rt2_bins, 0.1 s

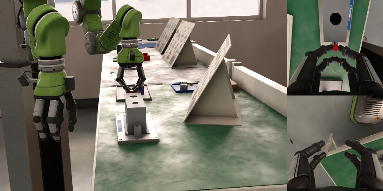R 316 -470 109, 0 1 -100, -11 99 1, 52, tips 18 -34 147, 18 34 146, -18 34 147, -18 -33 146. L 305 1 101, 4 -9 -99, -88 -47 1, 8, tips 18 13 146, 18 -11 146, -18 -6 146, -18 4 146. Base. Camera 843 -1201 412, -37 90 -24, 93 37 -3

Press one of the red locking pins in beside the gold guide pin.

0 128 128 128 128 128 128 150 128 128 128 128 128 128 128 128 128 128 128 128 129 128 126 127 128 128 255 128 128 128 127 128 128 128 128 128 128 128 128 128 128 128
